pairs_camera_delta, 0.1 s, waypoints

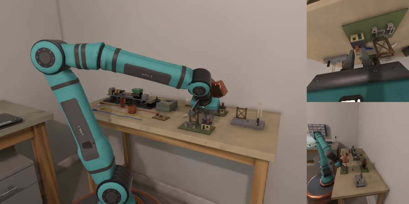R 248 70 914, 34 64 69, -84 -13 53, 21. Camera 396, -3 -96 -28

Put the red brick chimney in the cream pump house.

position x=+0 y=+0 z=+0 rotation rx=-0.4 ry=-0.1 rz=+0.4 grip=-2
